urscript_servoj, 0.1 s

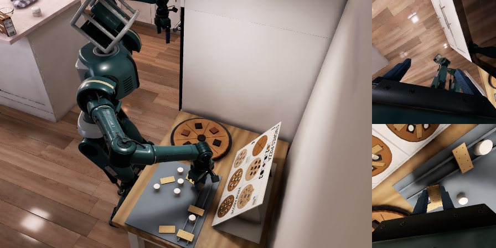R joints 98 62 -112 87 -86 75 -119, 485 -397 62, 1 0 -100, -60 -80 0, 30. L joints 46 131 -36 127 122 -87 40, 221 443 265, 1 0 -100, 52 -85 0, 110. Torso joints 407. Base. Camera 459 -1181 1176, -4 71 -70, 100 8 3
servoj([1.7034, 1.0899, -1.9516, 1.5240, -1.4969, 1.3055, -2.0852]) # right
rq_move(186) # right
servoj([0.8112, 2.2870, -0.6326, 2.2210, 2.1241, -1.5119, 0.6998]) # left
rq_move(0) # left
set_torso([0.407])
set_base([0.000, 0.000, 0.0000])

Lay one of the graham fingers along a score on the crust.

servoj([1.7269, 0.9589, -1.9842, 1.5262, -1.4617, 1.2938, -1.9203]) # right
rq_move(190) # right
servoj([0.8114, 2.2877, -0.6294, 2.2189, 2.1268, -1.5150, 0.6988]) # left
set_torso([0.406])
set_base([0.000, 0.000, -0.0001])
